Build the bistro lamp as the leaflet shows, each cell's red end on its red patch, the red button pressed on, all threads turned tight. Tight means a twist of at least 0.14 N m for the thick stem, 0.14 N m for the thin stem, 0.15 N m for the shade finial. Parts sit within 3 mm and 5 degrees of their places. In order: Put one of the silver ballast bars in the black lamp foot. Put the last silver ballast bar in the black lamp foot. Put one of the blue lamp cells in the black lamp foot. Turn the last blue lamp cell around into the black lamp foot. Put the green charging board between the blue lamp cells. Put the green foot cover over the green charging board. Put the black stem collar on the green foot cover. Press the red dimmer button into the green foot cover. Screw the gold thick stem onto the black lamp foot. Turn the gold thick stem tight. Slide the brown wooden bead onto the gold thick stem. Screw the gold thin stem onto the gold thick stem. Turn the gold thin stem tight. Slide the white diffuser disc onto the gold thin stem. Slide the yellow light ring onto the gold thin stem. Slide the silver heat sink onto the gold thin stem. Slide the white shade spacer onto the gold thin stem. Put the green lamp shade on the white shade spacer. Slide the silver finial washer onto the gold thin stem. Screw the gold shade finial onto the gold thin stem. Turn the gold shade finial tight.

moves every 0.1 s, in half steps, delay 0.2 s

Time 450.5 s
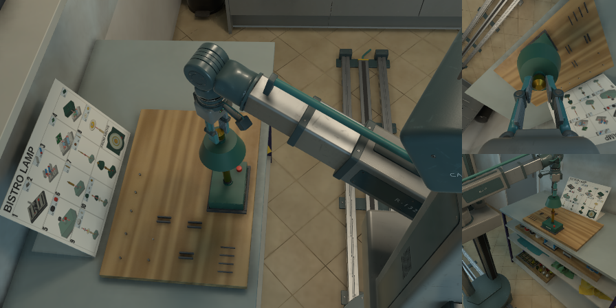C558 R475722403500600500433500426025e496672391

R500504500500592500500
R500504500500630500500
R500504500500646500500
R500504500500652500500
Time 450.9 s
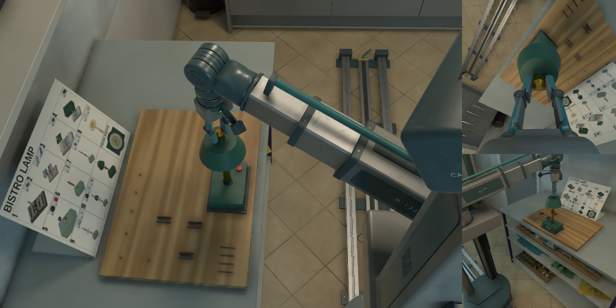C558 R475722403500600500416500446025e496672391

R500504500500652500500
R500504500498654501500
R501504502498654501500
R501504502500654500500
